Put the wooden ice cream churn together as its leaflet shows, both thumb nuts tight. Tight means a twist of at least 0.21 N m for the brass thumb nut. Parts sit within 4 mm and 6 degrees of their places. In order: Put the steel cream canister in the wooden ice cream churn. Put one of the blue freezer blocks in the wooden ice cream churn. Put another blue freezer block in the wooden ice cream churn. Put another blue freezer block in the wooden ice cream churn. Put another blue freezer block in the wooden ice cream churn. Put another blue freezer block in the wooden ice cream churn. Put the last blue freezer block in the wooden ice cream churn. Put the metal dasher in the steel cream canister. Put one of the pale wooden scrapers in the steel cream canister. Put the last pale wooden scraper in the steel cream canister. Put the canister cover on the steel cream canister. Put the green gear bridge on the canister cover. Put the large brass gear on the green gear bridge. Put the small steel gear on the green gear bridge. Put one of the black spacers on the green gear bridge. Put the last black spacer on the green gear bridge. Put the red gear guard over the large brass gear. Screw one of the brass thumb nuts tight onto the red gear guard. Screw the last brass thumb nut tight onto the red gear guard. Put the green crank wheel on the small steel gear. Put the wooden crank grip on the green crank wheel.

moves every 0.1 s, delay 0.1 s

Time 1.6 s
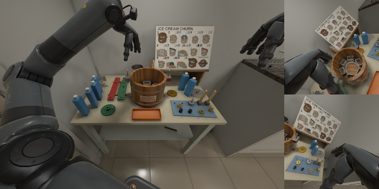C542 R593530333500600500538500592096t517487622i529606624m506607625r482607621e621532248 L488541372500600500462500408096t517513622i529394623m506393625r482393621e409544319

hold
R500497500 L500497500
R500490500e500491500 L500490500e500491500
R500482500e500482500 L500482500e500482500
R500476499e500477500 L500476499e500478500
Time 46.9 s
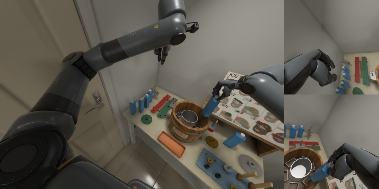C542 R606600351500600500501500600013t516532623i525561625m506561624r486542556e624570240 L527550375500600502501502400017t516470623i525436625m506436624r487460567e444541334

R500556499
R499547499
R499533499
R500521500
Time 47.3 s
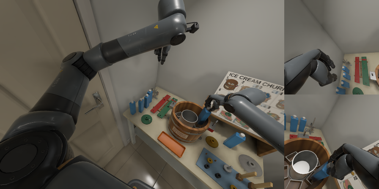C542 R606621350500600500501500600013t516532623i525561625m506561624r486542556e622578237 L527550375500600502501502400017t516470623i525436625m506436624r487460567e444541334

R500509500
hold
hold
hold
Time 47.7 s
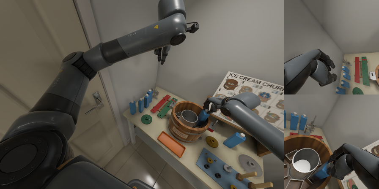C542 R606623351500600500501500600013t516532623i525561625m506561624r486542556e622580237 L527550375500600502501502400017t516470623i525436625m506436624r487460567e444541334

hold
hold
hold
hold
hold
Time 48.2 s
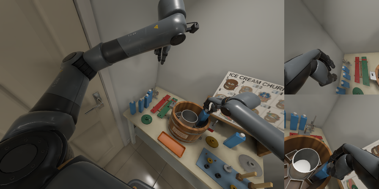C542 R606623351500600500501500600013t516532623i525561625m506561624r486542556e622580237 L527550375500600502501502400017t516470623i525436625m506436624r487460567e444541334

R500501499500499501500
R501504499500499502500
R502507499500499502500
R501510499
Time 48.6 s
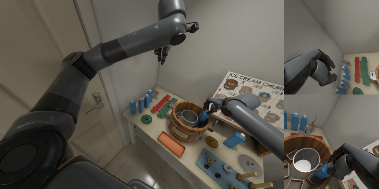C542 R607625350498600500500500600013t516532623i525561625m506561624r486542556e622580237 L527550375500600502501502400017t516470623i525436625m506436624r487460567e444541334

R500515499
R499519500
R499525500
R500528500
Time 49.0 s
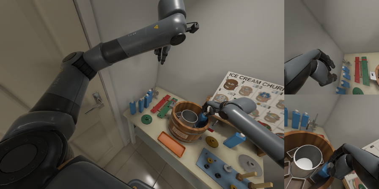C542 R607634350498600500500500600013t516532623i525561625m506561624r486542556e620584237 L527550375500600502501502400017t516470623i525436625m506436624r487460567e444541334

R500522499
R500513499500500500500
R500505500
hold
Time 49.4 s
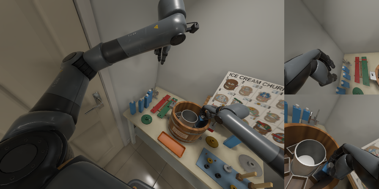C542 R607641350497600500500500600013t516532623i525561625m506561624r486542556e619587237 L527550375500600502501502400017t516470623i525436625m506436624r487460567e444541334

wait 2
R499500499t502512497i499493498m500495499
Rt500499500i500499500m500499500 Le498496499
Ri500501500m500501500
Rt500499500i500502500m500502500
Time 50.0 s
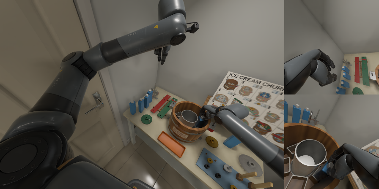C542 R607641350498600500500500600015t516530624i525562625m506561625r486542556e619587237 L527549375500600502501502400017t516470623i525436625m506436624r487460567e444539334

R500500500t500499500i500502500m500503500
Rt500498500i500503500m500503500
Rt500495499i501506499m500506499r500499504
Rt501496500i500505500m500505500r500499505
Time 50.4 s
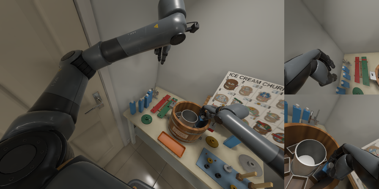C542 R607641350498600500500500600020t516529624i525565625m506565625r486542556e619587237 L527549375500600502501502400017t516470623i525436625m506436624r487460567e444539334

Ri500503500m500502500r500500506
Rr500499506
R500496500r500499505 L498500504500502500500t500506500i501494500m500494500
R500488500i500499499 L495500512500505500500t500508500i501492500m500492500
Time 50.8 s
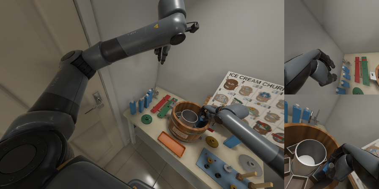C542 R607641350497600500500500600027t517525624i526569625m506568624r487541564e619586237 L526549376500600502500502400017t516470623i525436625m506436624r487460567e443540334

R502479500r500500502 L491501522500508500500
R505472500500502500500r500500501 L487503531500511500500
R515471499500504500500 L485510536499514500500
R530474498499506500500e508482497 L485521538499517500500
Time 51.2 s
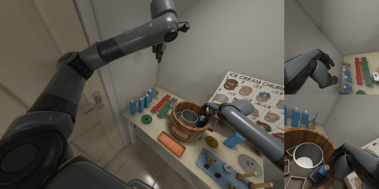C542 R609631350497600500502500600026t517525624i525568624m506568624r487540566e621582236 L522551386500600501486501401033t516478623i526428625m506428624r487460567e439542333

R544478496499507500500 L486532536500518499500
R553483493500508499500 L488542532500517499500e484517497
R553487486500509499500 L490549526500515500500e487518497
R549490478500509500500 L492553520500513500500e490521497
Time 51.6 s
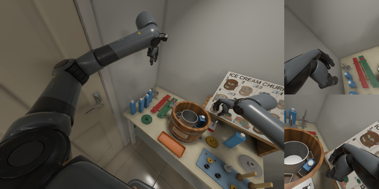C542 R629622348498600500513500599026t517525624i525568624m506568624r487540567e624575233 L516566401500600500461500408033t516478623i526428625m506428624r487460567e433549332

R540493468500509499500 L493556515500512499500e492523498
R528495459500509499500 L495557512500512499500e494524497
R516497451500509499500 L496558509500511499500e496523497
R506499444500509499500 L496559507500509500500e499523497
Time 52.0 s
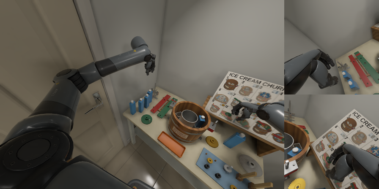C542 R644620333499600500527500596026t517525624i525568624m506568624r487540567e627569216 L514591408501600499444500417033t516478623i526428625m506428624r487460567e430559331

R499499445499507500500 L497560505500508500500e501523497
R494499451499506500500 L498560503500508499500e503524497
R493502463499504500500 L499558503500508499500e505522497
R494504477500502501500 L499555502500507500500
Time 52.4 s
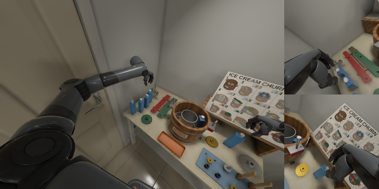C542 R644619310501600500537500593026t517525624i525568624m506568624r487540567e626552198 L513617411501600498434499425033t516478623i526428625m506428624r487460567e432569330

R497504489500501501500 L500545501500505500500
R499502496499501500500 L500531500501503500500
L500517500
hold
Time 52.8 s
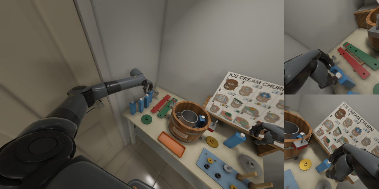C542 R643620305500600500539500592026t517525624i525568624m506568624r487540567e625548196 L512635411501600499429500430033t516478623i526428625m506428624r487460567e435575329

R500500499
hold
L500500500
hold
L500502500
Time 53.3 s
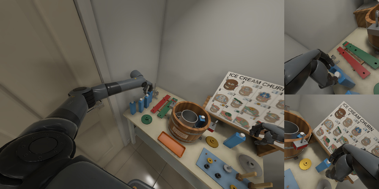C542 R643620305500600500539500592026t517525624i525568624m506568624r487540567e625548196 L512635411501600499429500430033t516478623i526428625m506428624r487460567e435575329

L499510500500501500500
L497518501501502499500
L498520501
L500517500t500498500i500503500m500502500
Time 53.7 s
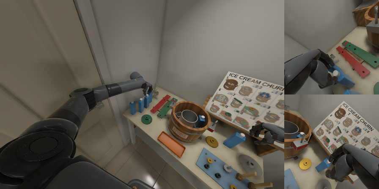C542 R643620305500600500539500592026t517525624i525568624m506568624r487540567e625548196 L512641412502600500428501431033t516478623i526428625m506428624r487460567e436578328

L500509500t500495500i500505500m500504500
L500502500m500504500
Li500505500m500504500
Lt500497500i500505500m500504500
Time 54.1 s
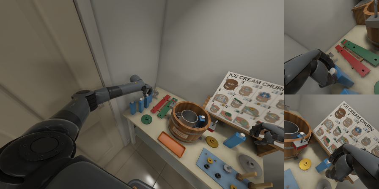C542 R643620305500600500539500592026t517525624i525568624m506568624r487540567e625548196 L512644412502600500428501431025t516474623i525433625m506432624r487460567e436579328

Lt500497500i500505500m500504500
Lt500497500i499505500m500504500
Lt500497500i499506500m500505500
Lt500501500i500500499
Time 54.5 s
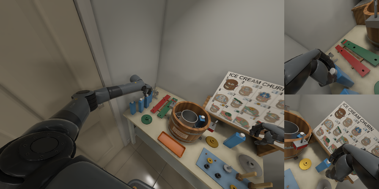C542 R643620305500600500539500592026t517525624i525568624m506568624r487540567e625548196 L512644412502600500428501431018t516472623i525437625m506436624r487460567e436579328

Li500500499m500505500
Lm500505500
Lm500505500
Lt501498500m500500499
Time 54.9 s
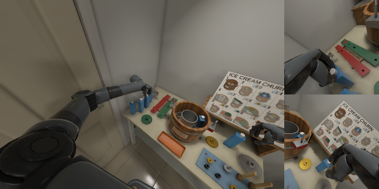C542 R643620305500600500539500592026t517525624i525568624m506568624r487540567e625548196 L512644412502600500428501431017t516473623i525437624m506442625r487460567e436579328

Lt501491498i500503499m500502498r500500499
Lt501487497i500505499m500503498r500500497
Lm500504498
Lt501488497i499507498m500505498r500500497
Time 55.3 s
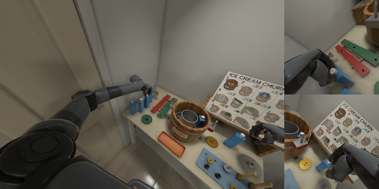C542 R643620305500600500539500592026t517525624i525568624m506568624r487540567e625548196 L512644412502600500428501431014t517470623i525437624m506442624r487460565e436579328

Lt501486496i499508497m500506497r500500497
L500498500r500500497
L500491500t502485496i499509498m500507498r500500497
L500481500r500500497
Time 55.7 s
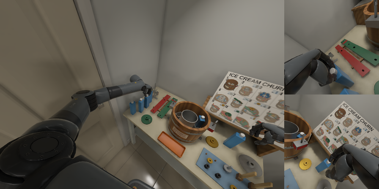C542 R643620305500600500539500592026t517525624i525568624m506568624r487540567e625548196 L512644411501600500428501431013t516470623i525438624m506443624r487460561e436579328

L500465500t502483495i499510497m500508497
L500452499t502481494i499511496m500508496r500499497e490477505
L500442499500499500500t502479493i499512496m500509496
L500436500t503478492m500509495
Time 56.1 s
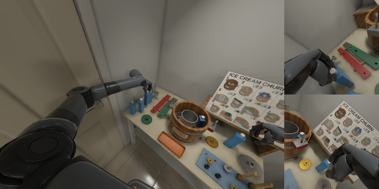C542 R643620305500600500539500592026t517525624i525568624m506568624r487540567e625548196 L512627411502600500428501431012t516470623i525438625m506443624r487459558e432570329

L500434500i499512496r500499499
L501434500499499500500
L501438499
L502444496500499501500
